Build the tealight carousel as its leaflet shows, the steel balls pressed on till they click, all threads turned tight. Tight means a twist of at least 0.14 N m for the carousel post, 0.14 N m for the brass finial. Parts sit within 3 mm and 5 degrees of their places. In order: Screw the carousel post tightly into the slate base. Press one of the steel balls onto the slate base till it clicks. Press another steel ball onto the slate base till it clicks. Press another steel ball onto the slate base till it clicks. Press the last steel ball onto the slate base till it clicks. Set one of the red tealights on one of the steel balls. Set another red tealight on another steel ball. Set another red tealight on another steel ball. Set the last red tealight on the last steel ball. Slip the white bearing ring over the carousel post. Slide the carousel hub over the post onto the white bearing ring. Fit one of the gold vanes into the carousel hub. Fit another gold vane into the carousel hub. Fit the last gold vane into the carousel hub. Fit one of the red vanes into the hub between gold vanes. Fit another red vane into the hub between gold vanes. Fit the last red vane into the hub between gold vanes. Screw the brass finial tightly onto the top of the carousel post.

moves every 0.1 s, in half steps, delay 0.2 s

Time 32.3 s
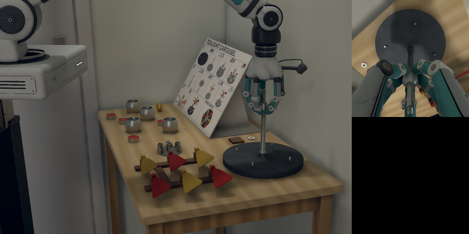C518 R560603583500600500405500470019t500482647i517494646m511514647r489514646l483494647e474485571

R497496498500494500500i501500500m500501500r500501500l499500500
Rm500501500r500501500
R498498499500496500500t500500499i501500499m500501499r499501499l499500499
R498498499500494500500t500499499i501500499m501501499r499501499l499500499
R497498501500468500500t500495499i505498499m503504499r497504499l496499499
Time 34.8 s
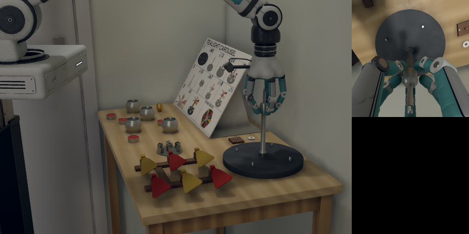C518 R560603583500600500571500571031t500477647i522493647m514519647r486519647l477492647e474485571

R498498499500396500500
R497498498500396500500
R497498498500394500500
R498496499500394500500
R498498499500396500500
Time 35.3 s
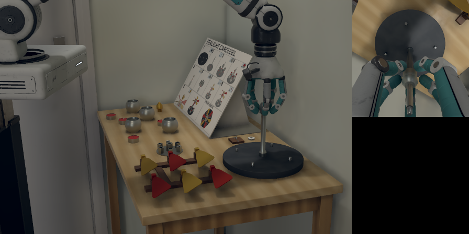C518 R559603583500600500490500600031t500477647i522493647m514519647r486519647l477492647e474485571

R498498499500396500500
R497498498501396498500
R497498498501396498500
R497498498500396500500
R498496499500422500500
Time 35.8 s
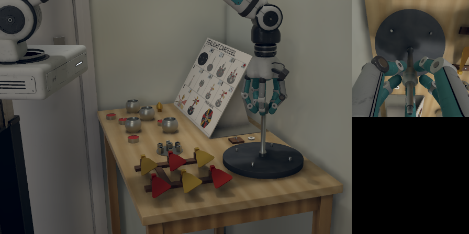C518 R559603583500600500408500538031t500477647i522493647m514519647r486519647l477492647e474485571

R498496499500464500500
hold
hold
R498498499500504500500t500502500i497501500m498498500r502498500l503501500
R498498499500506500500t500505500i495502500m496495500r503495500l506502500
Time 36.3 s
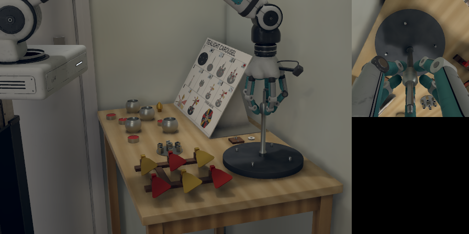C518 R560603583500600500400500503031t500477647i522493647m514519647r486519647l477492647e474485571

Rt500505500i494502500r503495500
R497498498501504498500t500505500i494502499m496495499r503495499l506502499
R497498498501506498500t500500499i499500499r501499499l502501499
R497498498500506500500t500504497i493502496m496494496r504494496l507503496
R498498499500510500500t500509495i487504492m493490493r508490493l513504492
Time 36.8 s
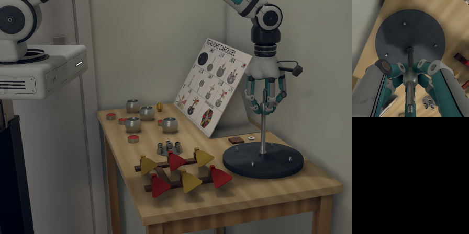C518 R560602583500600500400500508022t500481647i518494648m511515647r489515647l482494648e474485571

R498498499500522500500t500512494i483506490m491487491r510487491l517505490
R497496498500554500500i484506491r509487492
R497496498500586500500t500510495m490488492
R497496498500602500500r508487492
R497496498500606500500l516503491
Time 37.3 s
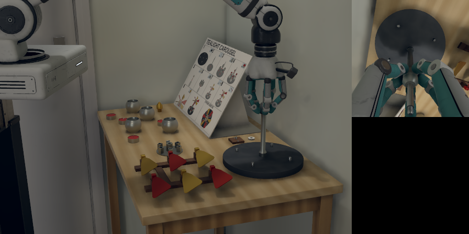C518 R560603583500600500407500537019t500482646i517494646m511514646r490514646l483495646e474485571

R497496498500606500500
R497496498500606500500
R497496498500606500500
R497496498500606500500
R497496498500604500500
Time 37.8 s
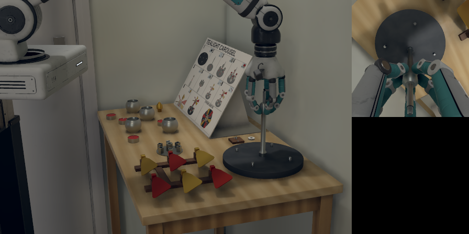C518 R560603583500600500490500600019t500482646i517494646m510514646r490514646l483495647e474485571

R497498498500604500500
R497498498500606500500
R497496498500606500500
R497498498500606500500
R497498498500606500500
